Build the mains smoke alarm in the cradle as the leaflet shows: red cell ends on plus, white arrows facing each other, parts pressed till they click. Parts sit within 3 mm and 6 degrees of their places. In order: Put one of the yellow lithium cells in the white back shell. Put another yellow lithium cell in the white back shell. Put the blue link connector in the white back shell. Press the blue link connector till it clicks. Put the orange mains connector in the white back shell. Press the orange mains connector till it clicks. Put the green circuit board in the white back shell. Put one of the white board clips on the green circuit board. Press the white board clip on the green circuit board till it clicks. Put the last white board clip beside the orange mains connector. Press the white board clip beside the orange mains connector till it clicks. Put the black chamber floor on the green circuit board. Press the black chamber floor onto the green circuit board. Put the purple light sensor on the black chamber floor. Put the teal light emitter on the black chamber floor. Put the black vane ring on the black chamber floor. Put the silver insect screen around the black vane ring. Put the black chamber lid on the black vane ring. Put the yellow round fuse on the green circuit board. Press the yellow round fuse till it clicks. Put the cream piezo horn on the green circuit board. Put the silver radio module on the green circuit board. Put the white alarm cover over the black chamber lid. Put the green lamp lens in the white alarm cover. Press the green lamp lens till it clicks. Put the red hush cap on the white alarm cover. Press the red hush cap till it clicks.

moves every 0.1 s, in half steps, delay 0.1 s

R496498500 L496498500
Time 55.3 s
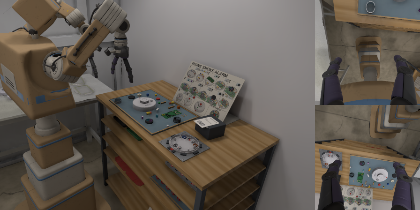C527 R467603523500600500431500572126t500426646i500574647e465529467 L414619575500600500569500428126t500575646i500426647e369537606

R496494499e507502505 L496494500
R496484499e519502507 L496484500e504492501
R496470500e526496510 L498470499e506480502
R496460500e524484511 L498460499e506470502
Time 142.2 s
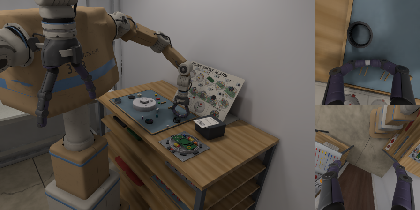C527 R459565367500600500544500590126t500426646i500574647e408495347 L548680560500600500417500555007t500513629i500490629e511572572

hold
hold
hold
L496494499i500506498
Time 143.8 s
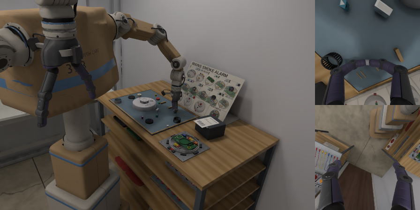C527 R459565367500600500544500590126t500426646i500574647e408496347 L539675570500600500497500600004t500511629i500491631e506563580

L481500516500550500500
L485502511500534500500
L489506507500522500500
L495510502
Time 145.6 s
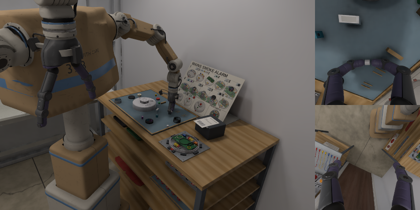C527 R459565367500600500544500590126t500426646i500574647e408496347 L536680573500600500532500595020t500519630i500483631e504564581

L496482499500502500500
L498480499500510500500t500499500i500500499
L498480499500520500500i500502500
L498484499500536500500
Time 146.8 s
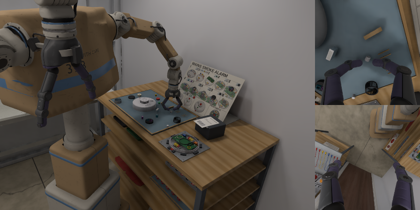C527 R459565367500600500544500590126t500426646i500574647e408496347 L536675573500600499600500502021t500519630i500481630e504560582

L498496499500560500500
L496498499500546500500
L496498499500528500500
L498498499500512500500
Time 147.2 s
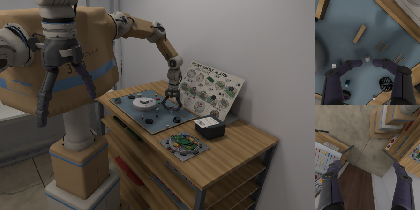C527 R459565367500600500544500590126t500426646i500574647e408496347 L536676573499600499595500468021t500519630i500481630e504561582

hold
L498498499501500498500
hold
L496496499
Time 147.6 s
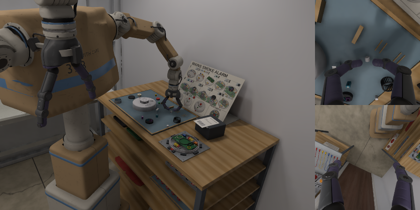C527 R459565367500600500544500590126t500426646i500574647e408496347 L536676573500600500594500467021t500519630i500481630e504561582

L496496499500500500500
hold
L498502499500498500500
L497506501500496500500
L497508501500494500500
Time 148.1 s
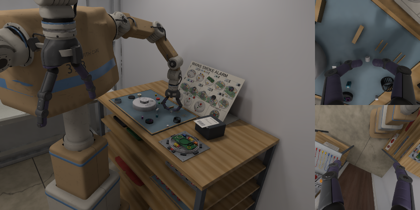C527 R459565367500600500544500590126t500426646i500574647e408496347 L536676573500600500595500468021t500519630i500481630e504561582

L497508501501494498500
L498508499
L498508499
L498508499500500500500
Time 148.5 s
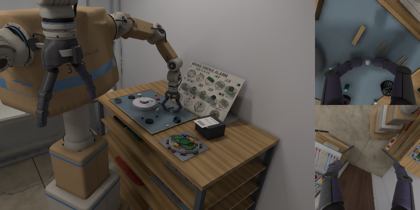C527 R459565367500600500544500590126t500426646i500574647e408496347 L536679573500600500596500471021t500519630i500481630e505563581

L498506499
L498496499
Li500500501
hold
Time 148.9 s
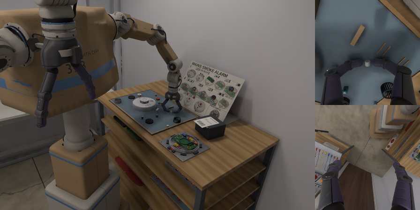C527 R459565367500600500544500590126t500426646i500574647e408495347 L536680573500600500596500471021t500519630i500482630e505564581

hold
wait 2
L496498499t500497500i500504500
Lt500495500i500505500
Li500505500
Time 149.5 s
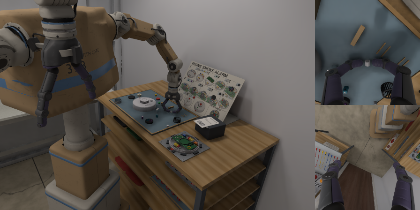C527 R459565367500600500544500590126t500426646i500574647e408495347 L536680573500600500596500471015t500516630i500484630e505564581

Lt500497500i500505500
Lt500497500i500505500
Lt500497500i500505500
Lt500501499i500501499
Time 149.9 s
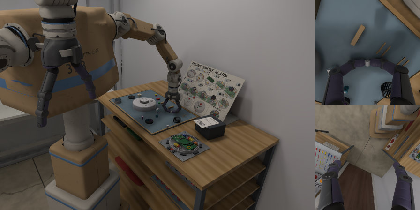C527 R459565367500600500544500590126t500426646i500574647e408495347 L536680573500600500596500471008t500513630i500488631e505564581

Lt500499498i500504497
hold
Lt500497499i500505498
Li500504499
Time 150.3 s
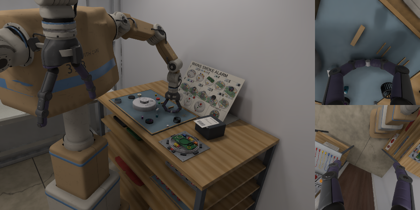C527 R459565367500600500544500590126t500426646i500574647e408495347 L536680573500600500596500471008t500514629i500489629e505564581

hold
Lt500497499
Li500504498
L498494499
L498490499
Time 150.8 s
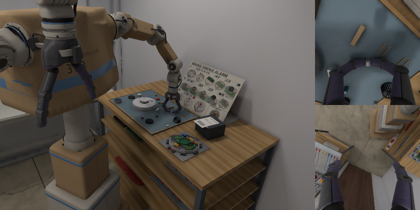C527 R459565367500600500544500590126t500426646i500574647e408496347 L536680573500600500596500471007t500513630i500489630e505564581

L498486499507498498500
L496484499515498495500
L496486499524500492500
L496488499531500491500
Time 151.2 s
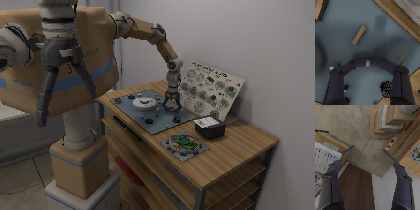C527 R459565367500600500544500590126t500426646i500574647e408496347 L536677574503599510596500471007t500513630i500489630e505562581

L498490499536500490500
L498490499538500489500
L498492499538500489500
L498496499538500489500
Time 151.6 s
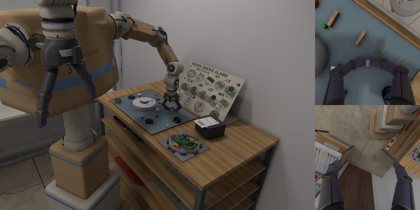C527 R459565367500600500544500590126t500426646i500574647e408495347 L536676574510593536596500472007t500513630i500489630e508567577

L496498499538500489500
L496498499539500487500
L498498499539500487500
L498500499539500487500
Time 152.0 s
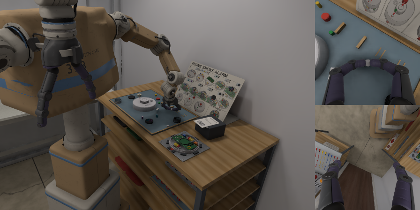C527 R459565367500600500544500590126t500426646i500574647e408495347 L536675575518578559596500472007t500513630i500489630e513578566

L497500497538500491500
L493504497535500492500e522550402
L492506499533500491500e531534385
L499502502532500489500e521534377
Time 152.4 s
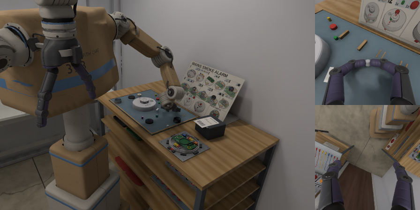C527 R459565367500600500544500590126t500426646i500574647e408495347 L535676575523560576596501471007t500513630i500489630e517588547

L502500501530500490500
L501500498522498493500
L496502500514498497500
hold
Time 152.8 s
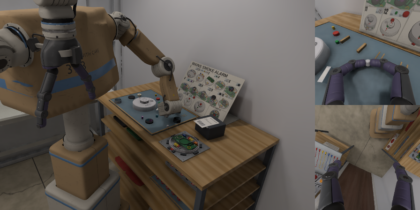C527 R459565367500600500544500590126t500426646i500574647e408496347 L536676575525547585596500471007t500513630i500489630e516594534

L497500501
hold
hold
hold
hold
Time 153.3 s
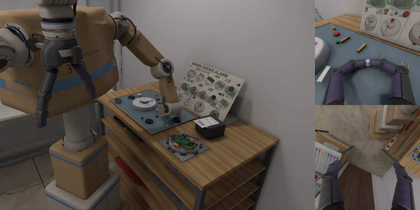C527 R459565367500600500544500590126t500426646i500574647e408496347 L536677575526545585596500471007t500513630i500489630e515596531

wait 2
L499500504
L499504504
L497506501
L496508499
L498508499
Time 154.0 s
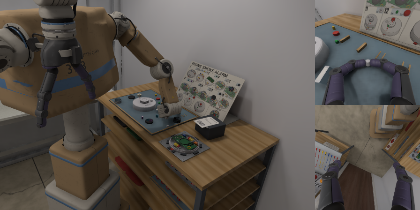C527 R459565367500600500544500590126t500426646i500574647e408496347 L536678576525545585596500471007t500513630i500489630e514596531

L497496501
hold
L499498502
hold
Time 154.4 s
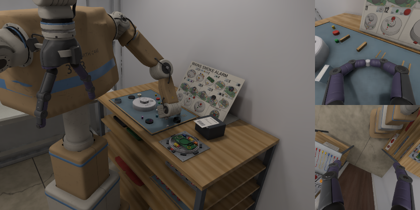C527 R459565367500600500544500590126t500426646i500574647e408496347 L536678576526545585596500471007t500513630i500489630e514597531

hold
hold
hold
Lt500499500i500502500
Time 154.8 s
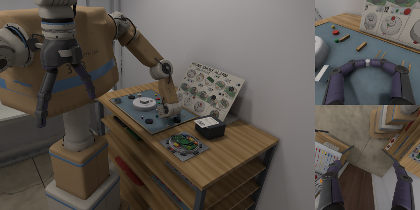C527 R459565367500600500544500590126t500426646i500574647e408496347 L536678575526545585596500471007t500513629i500489630e514597531

L497496501t500501500i500499500
Lt500503500i500497500
Lt500505500i500495500
Lt500509501i500490500
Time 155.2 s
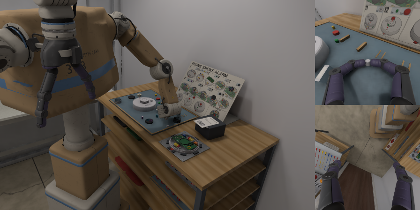C527 R459565367500600500544500590126t500426646i500574647e408496347 L536678575526545585596500471010t500515630i500488630e514596531

Lt500506500i500492500
hold
hold
hold
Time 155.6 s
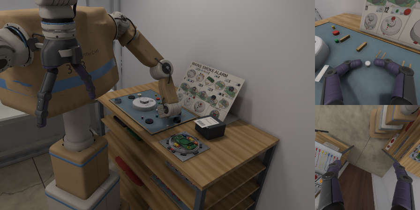C527 R459565367500600500544500590126t500426646i500574647e408496347 L536678575525545585596500471027t500522630i500479630e514596531

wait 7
L497492501
L498486499
L501484496496502499500e519480496
L500478500494502500500e533464493
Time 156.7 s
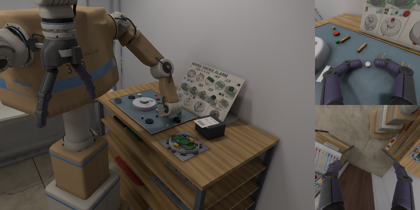C527 R459565367500600500544500590126t500426646i500574647e408496347 L536677575526546585596500471027t500522630i500479630e515596531

L496474505488500504500e539448515
L496476505479498509500
L497480503470498510500
L499480502466498511500
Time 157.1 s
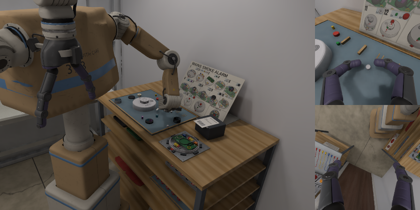C527 R459565367500600500544500590126t500426646i500574647e408496347 L536672575524560577596500471027t500522630i500479630e524582540

L499482502464500510500
L498484499463500512500
L498484499463500512500e475436600
L500484500463500512500e461444597
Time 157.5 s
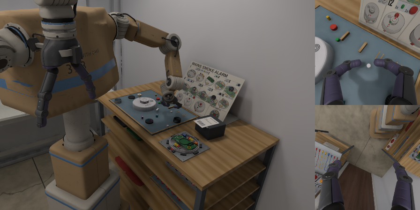C527 R459565367500600500544500590126t500426646i500574647e408496347 L536670575518579559596500471027t500522630i500479630e522567560

L502484501464500510500
L500486500462500509500
L500488500462500511500
L500490500463500512500
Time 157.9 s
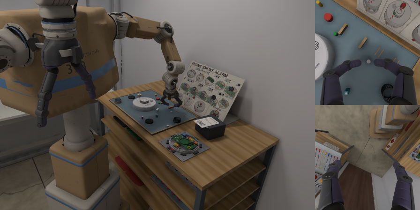C527 R459565367500600500545500590126t500426646i500574647e408496347 L535668574511592539596500471027t500522630i500479630e515559573

L502490501464500510500
L500488500462500509500
L500488500467500509500
L500490500474500507500
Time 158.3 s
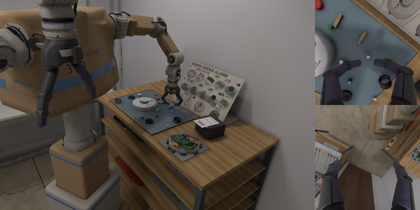C527 R459565367500600500545500590126t500426646i500574647e408496347 L536667574503599511596500471027t500522630i500479630e505553583

L500492500481500506500
L498494499488500504500
L497496501493500502500
hold
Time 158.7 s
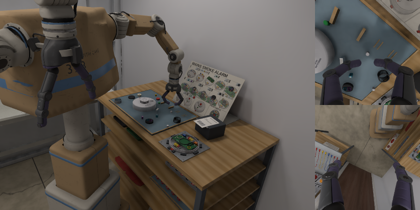C527 R459565367500600500545500590126t500426646i500574647e408496347 L536666573500600500596500471027t500522630i500479630e503553584

hold
L496496499
hold
Lt500504505i500496505
Lt500515513i500482514
